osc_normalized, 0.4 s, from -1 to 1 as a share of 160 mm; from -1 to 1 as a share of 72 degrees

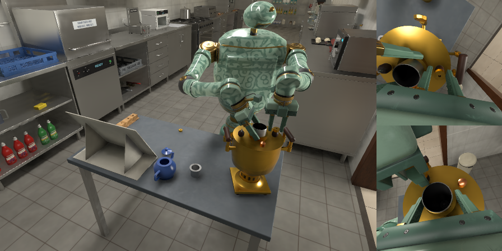R 613 -33 292, 23 60 -77, 93 -36 1, 75. L 606 38 310, -2 1 -100, 12 99 1, 34. Base. Camera 1390 -265 788, -85 -6 -52, -7 100 0

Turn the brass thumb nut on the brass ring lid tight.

[0.000, 0.000, 0.000, 0.000, 0.000, 0.000, -0.19, 0.004, -0.003, 0.003, 0.006, -0.005, 0.670, 0.39, 0.000, 0.000, 0.000]
